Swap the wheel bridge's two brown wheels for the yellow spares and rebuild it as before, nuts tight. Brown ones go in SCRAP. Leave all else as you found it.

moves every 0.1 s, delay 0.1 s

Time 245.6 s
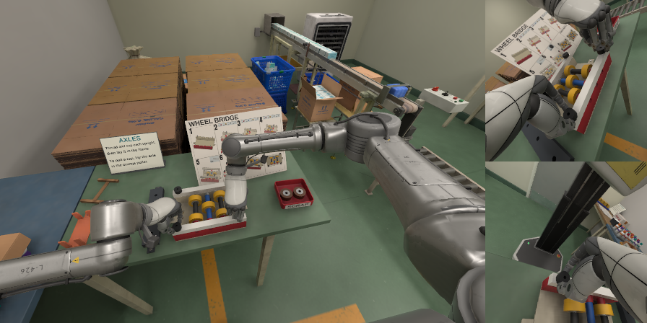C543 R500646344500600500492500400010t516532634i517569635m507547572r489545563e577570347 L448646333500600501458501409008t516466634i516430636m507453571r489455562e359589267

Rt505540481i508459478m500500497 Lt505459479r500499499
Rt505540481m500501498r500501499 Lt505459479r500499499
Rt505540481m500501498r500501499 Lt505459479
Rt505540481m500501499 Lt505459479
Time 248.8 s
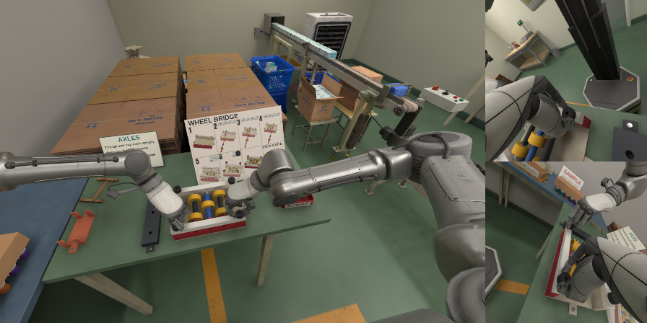C543 R499645343501600499400501499010t515532634i519566635m507549568r489546560e608574333 L447645334501600501421500562007t516463633i516426636m507452568r489453560e372556299

L500499497500504501500t502464482
Lt502464482
L500499497500506501500t501464482
L500499497500523501500t501464482
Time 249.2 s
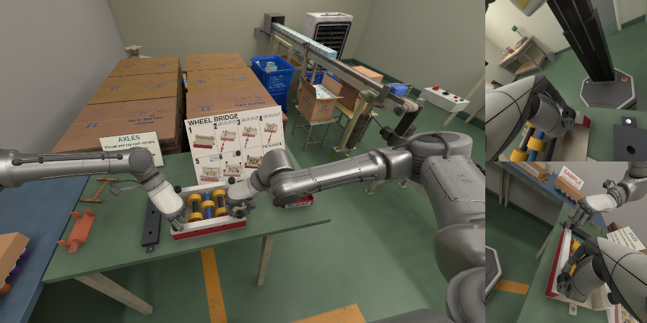C543 R499645343501600499400501499010t515531634i519566635m507549568r489546560e608574333 L448645334501600501424500564007t516463633i516427636m507452568r489453560e373557300

L500499498500536502500t501464482
L500499498500526502500t501464482e521501519
L499499497500511502500t501464482i510548475
Lt501465482i510548475
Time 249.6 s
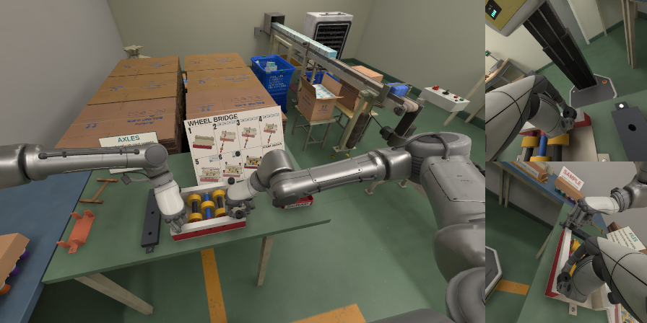C543 R498646343501600499400501499010t516532634i519567635m507549568r489546560e607574333 L448646334501600501448499585007t516463633i516427635m507452568r489453560e378559305

Lt501465482
Rt507530488i503472487 L497500496500502501500t500474489i507536486
R501500502t502509498i500492498 Lt500492498i502511498
Rt500499500i501500500 L496500496t500501500i500499500
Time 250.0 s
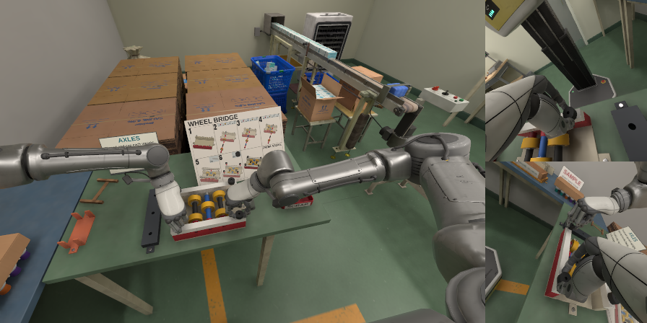C543 R498646343501600499400501499011t515531634i518567635m507549568r489546560e607574333 L448646334501600501448499586008t516464633i516427636m507452568r489453560e379559306

Ri501501500 L496501497
Lt500499499i500499499
Rt500500499i499501500 Lt500499499
Rt499498499i499503500 Lt500501500i500497500
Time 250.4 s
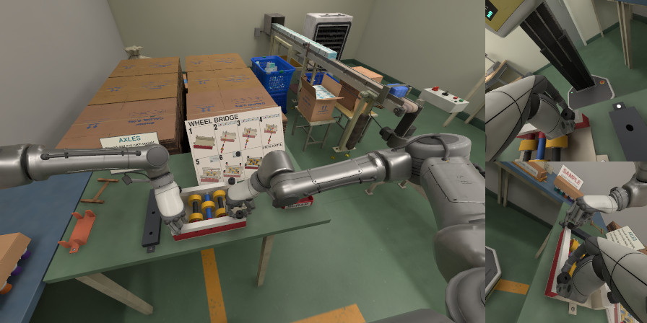C543 R499646344501600499400501500014t515529634i520569635m507549568r489546560e608575333 L448647334500600501450499586012t516467633i516425635m507452568r489453560e379559306

Rt499493500i498509500m500499504r500499504 Lt499508500i501493500m500501504r500501504
R500496501t498491500i497515500m500499506r500497507 L500496499t498515500i501491500m500501506r500503507
R500481500t499493501i497512500m500500506r500497507 L500481499t498512500i500494500m500500506r501503507
R502465500i498504500m500500507r500499506 L497465499t499506500i500499500m500500507r500501506
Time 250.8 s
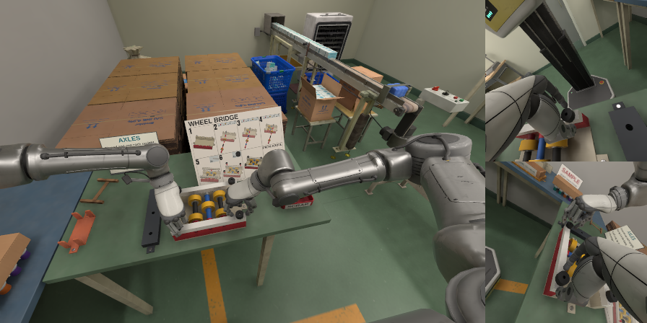C543 R499643344501600499400501501028t514521634i517583635m507548573r489543566e608572333 L447643333500600501450499586028t514479633i516416635m507453574r489456567e378557305

R510455503i499499500m500500506r500500504 L490456498i500502500m499500506r500500504
R518453508t500501500i500498500m500499505r500500503 L481453500t500500501i500503500
R527457514t500501500 L472457501m500500502e486473484
R531464517 L466463502r500500501e487476484
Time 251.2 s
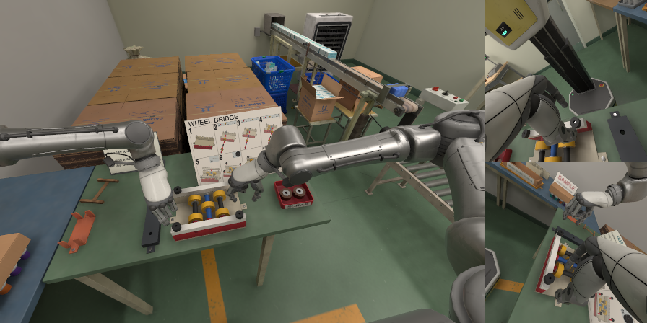C543 R506624348501600500400501501028t514520634i516582635m507547580r489543571e615556331 L440624334500600502450498586028t514480634i516418635m506453580r489456571e372545300

R528471516 L469470502e488483484
R521479512 L477478501e493489490
R511489506 L488489500
R504496501
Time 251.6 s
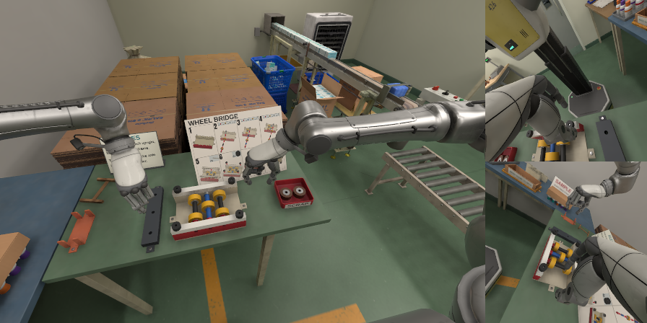C543 R515614354501600500400501501028t514520634i516582635m507547580r489543571e621546326 L430614335500600502450499586028t514480634i516419635m507453580r489456571e368539294

hold
hold
hold
hold
R498499498
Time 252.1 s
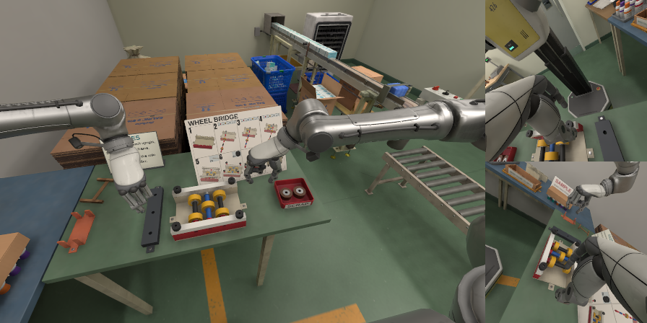C543 R516614353501600500400501501028t514520634i516582635m507547580r489543571e621546326 L430614335500600501450499586028t514480634i516419635m507453580r489456571e368539294

L501500499
hold
hold
L500499498
hold
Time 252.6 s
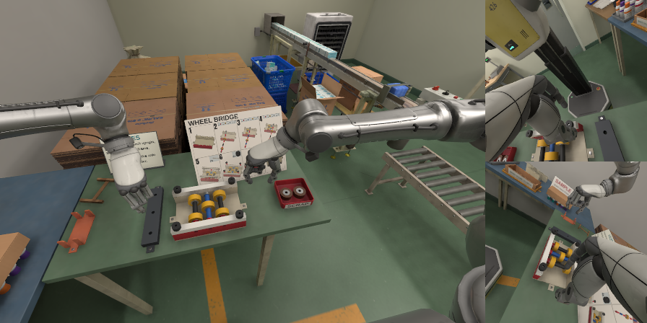C543 R515614353501600499400501501028t514520634i516582635m507547580r489543571e621546326 L430614335500600501450499586028t514480634i516419635m507453580r489456571e368539294

hold
L500499499
hold
hold
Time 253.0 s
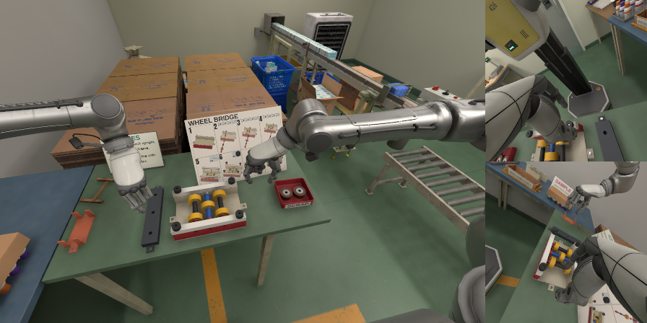C543 R515614353501600500400501501028t514520634i516582635m507547580r489543571e621546326 L430614335500600501450499586028t514480634i516419635m507453580r489456571e368539294

hold
hold
hold
hold
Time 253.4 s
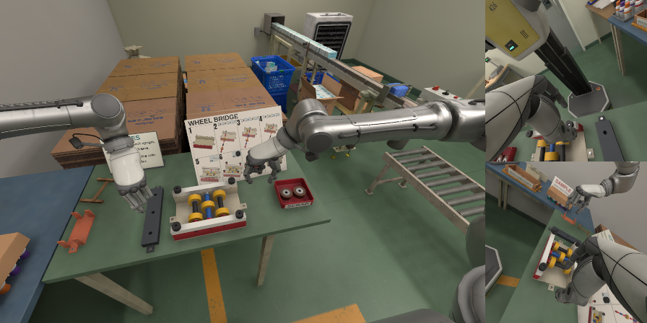C543 R515614353501600500400501501028t514520634i516582635m507547580r489543571e621546326 L430614335500600501450499586028t514480634i516419635m507453580r489456571e368539294

done
